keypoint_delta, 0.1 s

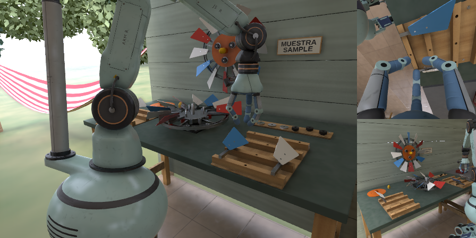R 199 233 669, -5 100 -4, 100 5 2, 28, tips 0 -22 147, 19 12 146, -19 11 146. Base. Camera 390, -2 31 95, 100 6 0

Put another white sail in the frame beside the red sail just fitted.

R535503447496500515498499475i501500500m500500500
